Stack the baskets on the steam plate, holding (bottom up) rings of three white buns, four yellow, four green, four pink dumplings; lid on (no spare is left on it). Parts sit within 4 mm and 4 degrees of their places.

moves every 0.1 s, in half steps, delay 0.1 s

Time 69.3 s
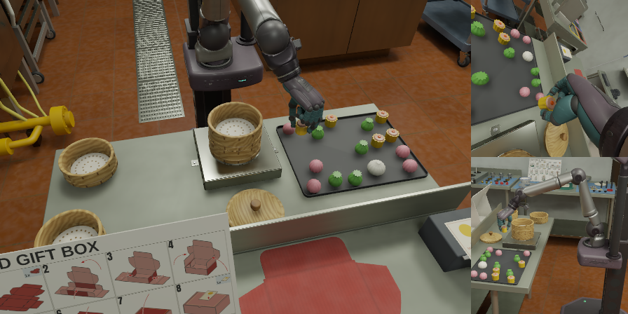C546 R539653425491598485586500448017t515524625i515567625m507544568r490541560l479540555e488574523

R340460515500522500500
R342476515500522500500
R344502514500522502500
R366534513500518500500
R398566511500512500500
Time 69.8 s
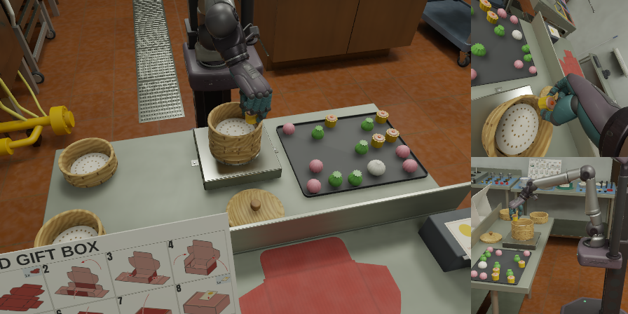C546 R506646428489598486576500436017t515524624i515567625m507544568r490541560l479540555e481570534

R436580507e498504478
R466578504
R484558503500502502500
hold
R496512503
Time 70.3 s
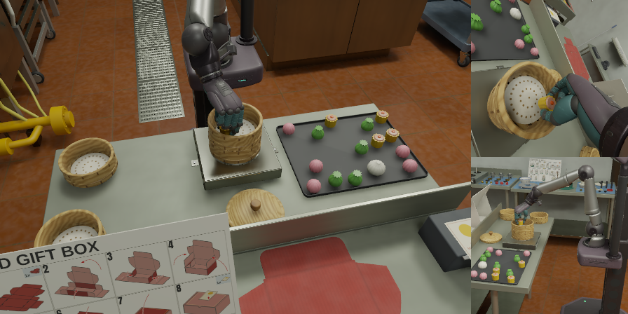C546 R493660429488598487573500432017t515524624i515567625m507544568r490541560l479540555e479570531

R498502502500500500500
hold
hold
Rt500504499i500497499
R500500502t500501500i500499500
R500498502t500499500i500501500
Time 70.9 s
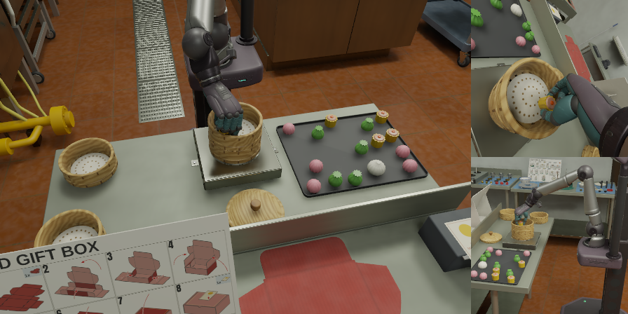C546 R492662429488598487573500431017t515524624i515567625m507544568r490541560l479540555e479571530

R500492502t500497500i500503500
R501464504t500495500i500505500
R507430507500498500500t500491500i500510500m500500502r500500502l500500502
R529402517504490497500t500494500i500508500m500500505r500498503l500499503
R558398531510482496500m500500505r500499504
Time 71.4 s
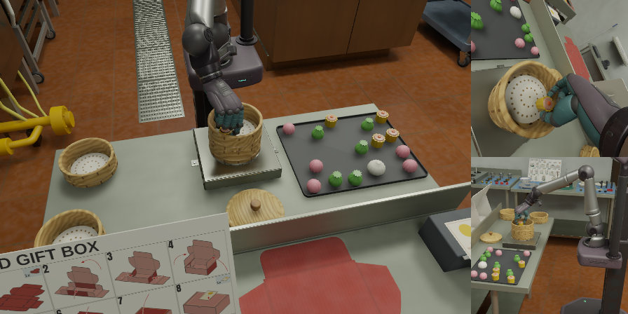C546 R493658429488598487573500431026t515518625i515574625m507544568r490541561l479540555e480570533

R591432545513472496500m500500504r500499503l500499502
R613476556517466495500l500500502
R626512564517462495500r500500502
R633530565519462493500
R633538567519462493500
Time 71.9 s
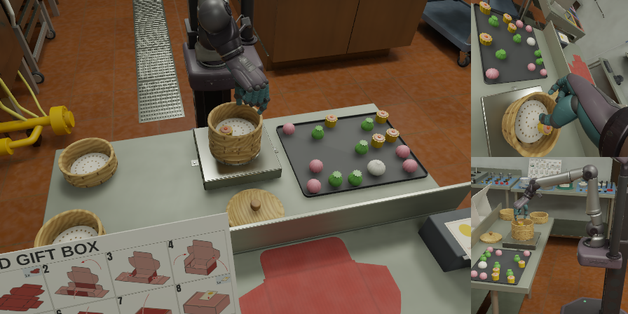C546 R511646438492600494584503446031t515515624i515578625m507544574r490540565l478539559e481569537

R635540566519462493500
R635540566519462493500
R635540566517462493500
R633538567517462493500
R633540567517462493500
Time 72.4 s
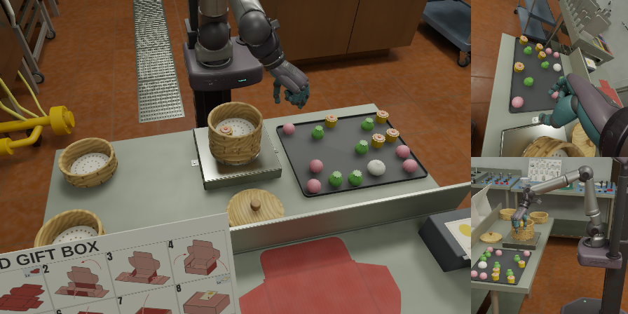C546 R539654452497600506596505472031t515515624i515578625m507544574r490540566l478539559e484571530

R633540567519462493500
R631544565519462493500
R615554557517464493500
R596566549515468493500
R565572534511474494500
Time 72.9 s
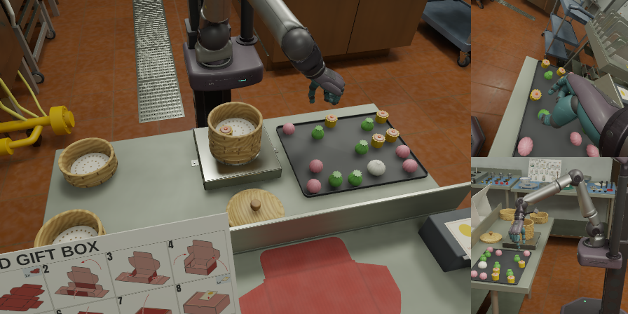C546 R567664465497598518600503499031t515515624i515578625m507544574r490540566l478539559e492576517

R538570520510482496500e534538448
R516548511e523526468
R505526505e513514484
R500508502500498498500e505504495
R498500502
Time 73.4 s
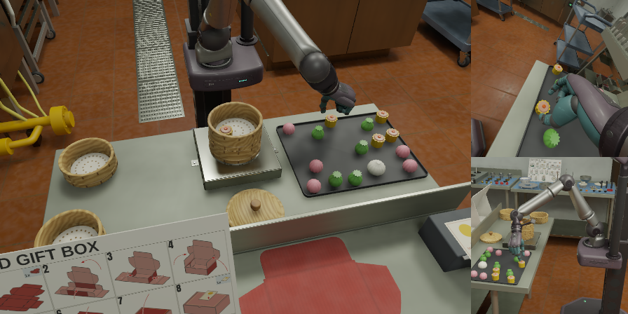C546 R576676470496597524599501512031t515515624i515578625m507544574r490540566l478539559e499583508

hold
hold
R498522500
R500544500
R500558500
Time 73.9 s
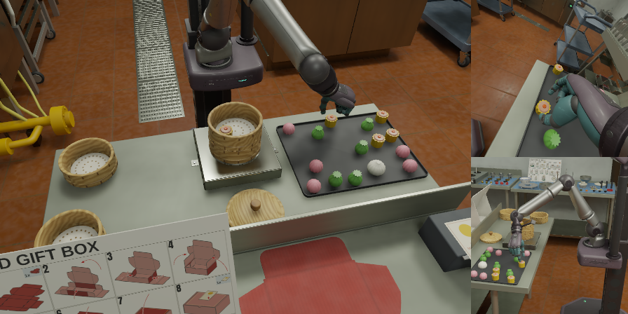C546 R576678470497597524599500513031t515515624i515578625m507544574r490540566l478539559e499583508

R500554500
R498536500
R496520503
hold
hold
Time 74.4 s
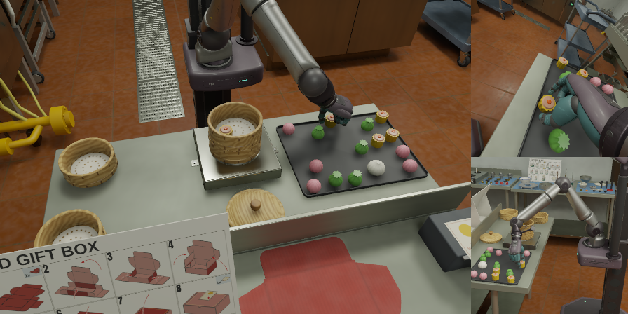C546 R576686470497597524599500513031t515515624i515578625m507544574r490540566l478539559e501587503

R498498500
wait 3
R496498501
hold
hold
Rt500512500i500488500
hold
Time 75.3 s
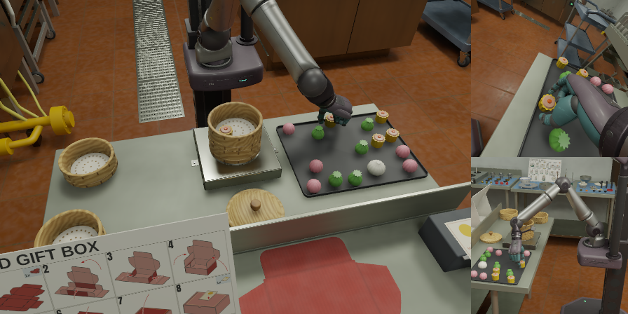C546 R576687470497597524599500513031t515515625i515578625m507544574r490540566l478539559e500587503

Rt500512500i500489500
Rt500500499i500498499
Rt501504498i501494498m500500499r500501498l501500499
Rm500500497r500500497l501500497
R494482499t501506499
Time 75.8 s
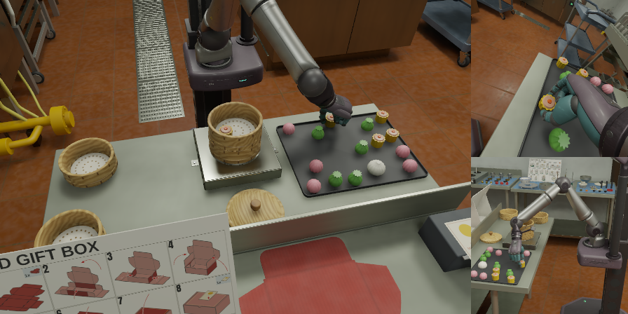C546 R576687470497597524599500513019t515523624i515568625m507544573r490540565l479539559e500586503

R485456494m500500497r500500497l500500498
R461428486500508500500m500500497l500501498
R431410475500520500500m500500497r499501498
R403406466500532500500
R385408459500538500500
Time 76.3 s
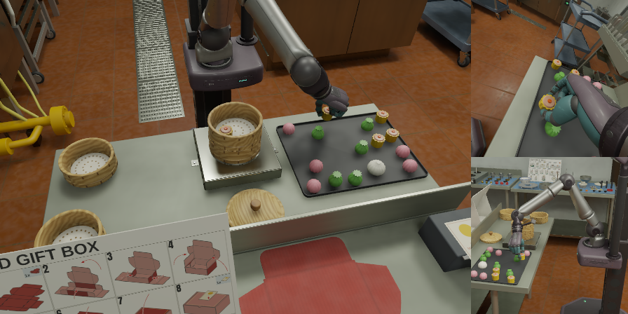C546 R569675467498597524600500506017t515524624i515568625m507544568r490541561l479540555e496582508

R375416456502542500500r500501499l500500499
R370420453500544500500
R370420451500544500500
R370420453500544500500
R370420453500544500500
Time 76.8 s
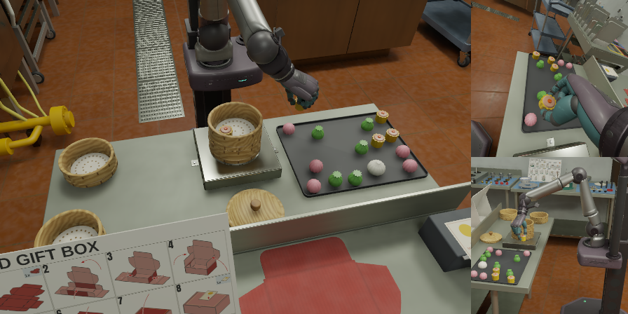C546 R544658457506597523597500476017t515524624i515568625m507544568r490542560l478540554e485574522

R368422453500544502500
R368424452500544502500
R366430452500544500500
R375462454500544500500
R390514462500544500500
